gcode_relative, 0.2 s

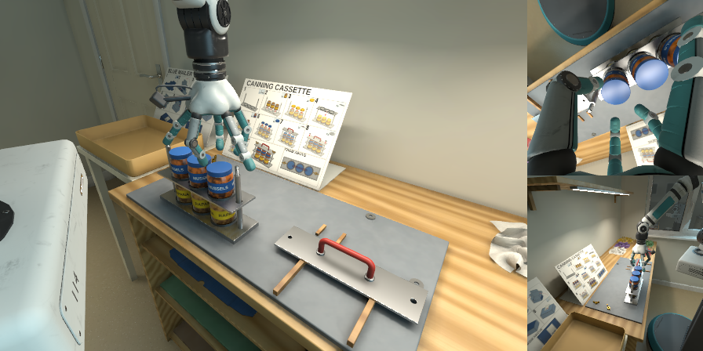R 397 254 1022, 0 0 -100, 89 46 0, 67, tips 0 -41 146, 112 -36 130, 24 34 146, -25 34 147, -111 -36 131. Base. Camera 227 -247 1252, 43 76 -48, 87 -49 -1

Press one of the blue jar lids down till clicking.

G91 G1 X0.0 Y0.0 Z0.0 A0.1 B-0.4 C-0.5 S57.1
M100 (thumb) 0.0 7.3 0.1
M100 (middle) -3.0 -5.1 0.1
M100 (ring) 3.9 -5.7 0.0
